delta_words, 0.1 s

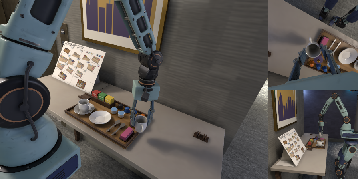R 73 416 511, 1 100 0, -99 1 -16, 56. Base. Camera 521, 5 46 89, 99 -10 0

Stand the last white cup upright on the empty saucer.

R left 38 away 18 ccw 9 close 6
